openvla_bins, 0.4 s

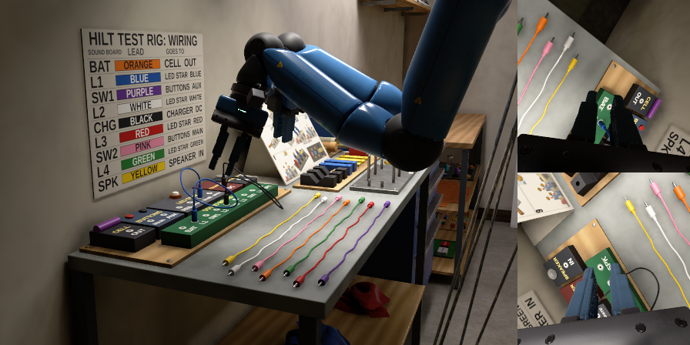R 61 -95 1387, -4 84 54, 65 43 -63, 20. L -69 -11 1025, -36 93 1, -93 -36 -4, 20. Base. Camera 1236, -1 -98 -22

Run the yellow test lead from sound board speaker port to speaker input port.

169 153 154 154 117 81 54 137 170 121 75 147 120 56 128 128 128
